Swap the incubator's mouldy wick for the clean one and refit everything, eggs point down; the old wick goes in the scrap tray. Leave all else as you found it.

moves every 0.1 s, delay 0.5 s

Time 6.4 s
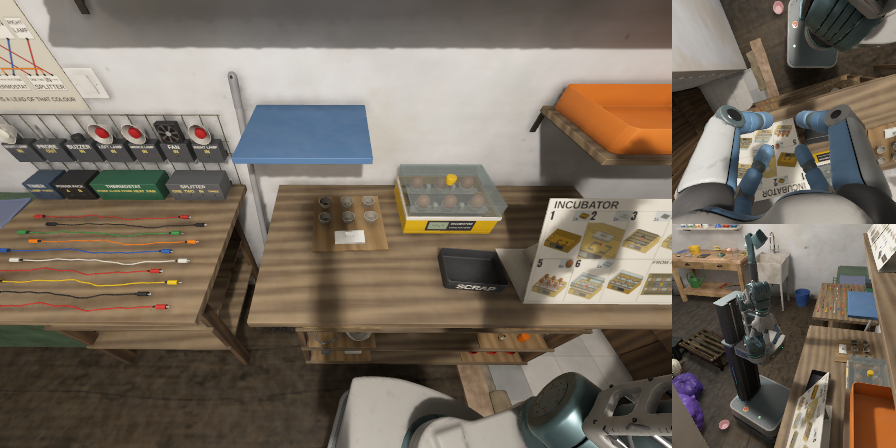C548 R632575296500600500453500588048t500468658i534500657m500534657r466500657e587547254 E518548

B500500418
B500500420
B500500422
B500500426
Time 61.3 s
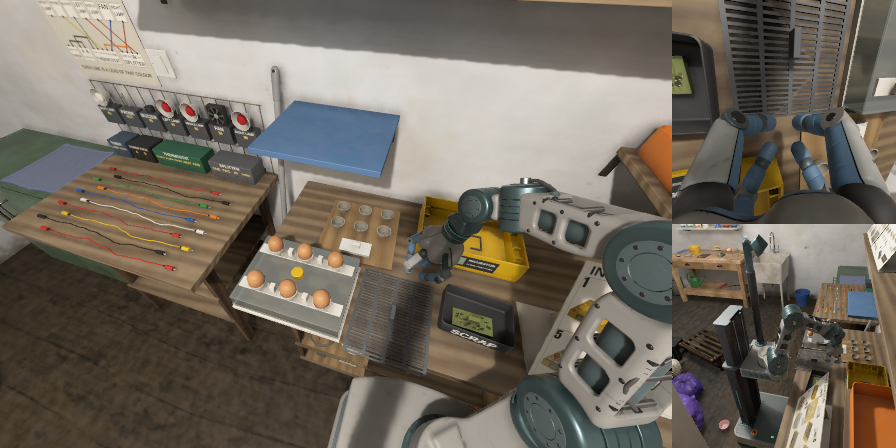C548 R555651352472596507455480587035t500473658i528500657m500527657r473500657e587551286 E518548

R464498533503499509500
R472499527503499508500
R480499519502500506500
R490499510
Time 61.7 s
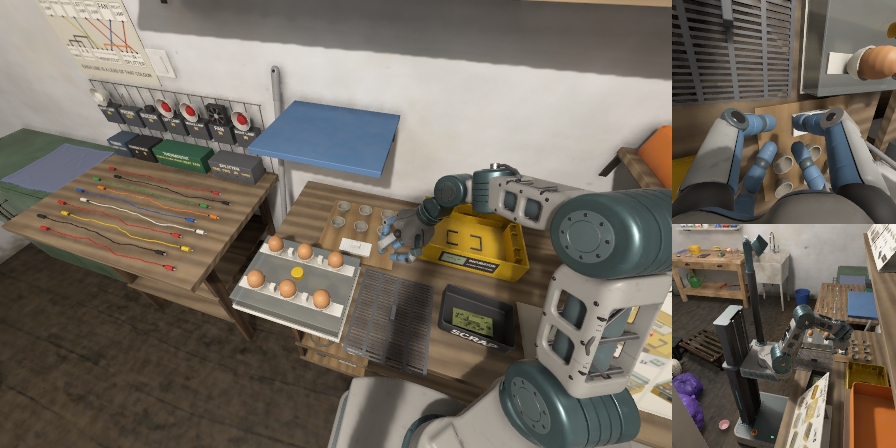C548 R537649366459591510457471585035t500473658i528500657m500527657r473500657e582555300 E518548

R496499503501500501500
R500499500
hold
hold
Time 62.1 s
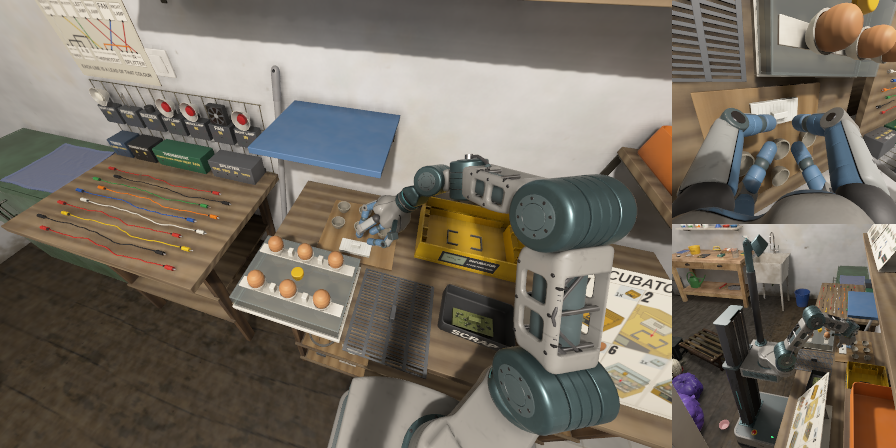C548 R523649379449585512459464584035t500473658i528500657m500527657r473500657e577560312 E518548

hold
hold
R495507497
R489515496
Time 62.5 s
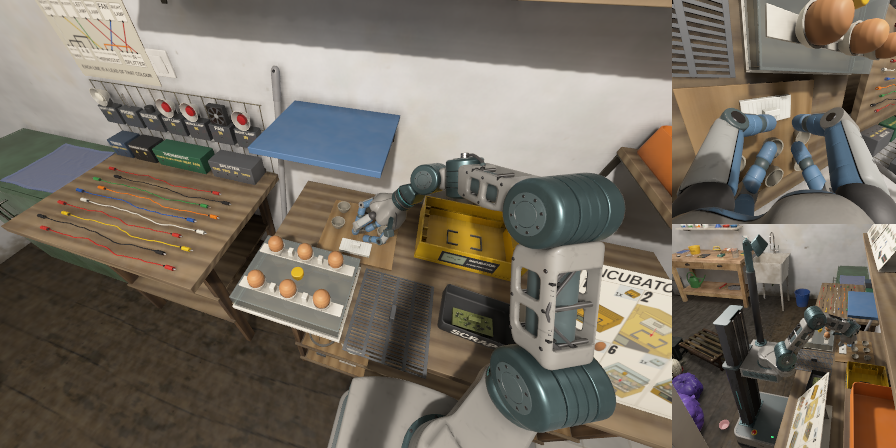C548 R521648380448584513460462583035t500473658i528500657m500527657r473500657e576561314 E518548

R484522497501501500500
R482524499t500504500i496500500m500496500r504500500e490510507
R485523500t500504499i496500499m500495499r505500499
R489518502t500503500i496500500m500497500r503500500
R494510502t500504498i496500498m500495498r505500498
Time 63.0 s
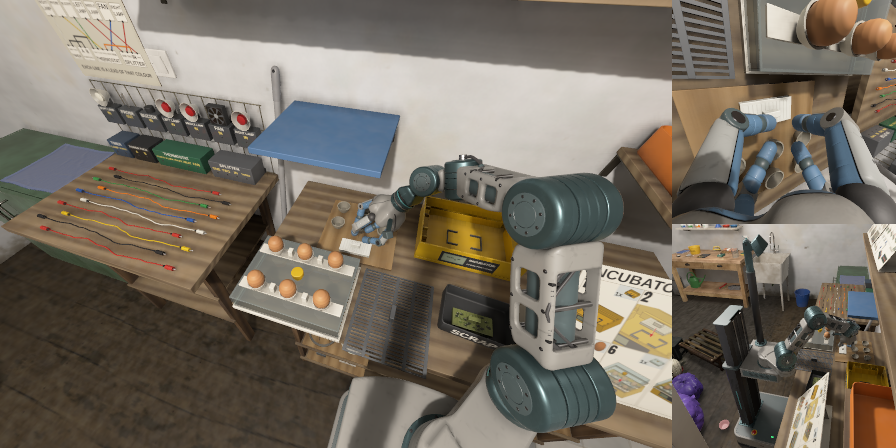C548 R520650379448584513460463583035t500473658i528500657m500527657r473500657e576561314 E518548

Rt500500501i499500500m500500501r500500501
Rt500499501i500500501
Rt500503501i498500501m500497501r503500501
Rt500506500i497500501r505500500
